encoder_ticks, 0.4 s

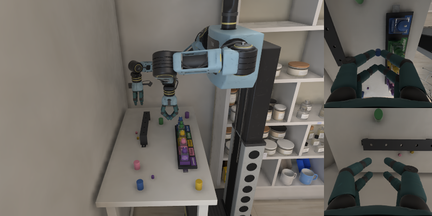R joints 35 36 -38 91 -132 100 123, 494 -242 166, 0 0 -100, 3 100 0, 26, tips 18 -21 131, 19 21 131, -19 20 131, -19 -20 131. L joints 89 -6 -120 96 -95 61 -83, 315 -79 139, 1 1 -100, -99 10 -1, 8, tips 19 12 130, 19 -12 130, -19 -6 127, -19 6 127. Torso joints 893. Base. Camera 373 977 741, -1 -89 -46, -100 4 -4
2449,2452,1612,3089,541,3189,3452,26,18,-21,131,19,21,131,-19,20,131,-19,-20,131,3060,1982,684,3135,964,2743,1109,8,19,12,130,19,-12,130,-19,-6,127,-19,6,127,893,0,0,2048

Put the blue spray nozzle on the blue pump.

2447,2450,1610,3083,538,3183,3451,25,18,-22,131,19,20,132,-19,21,131,-19,-21,131,2970,1887,708,3116,891,2793,1231,0,19,4,127,19,3,123,-19,0,124,-19,1,125,896,0,0,2048
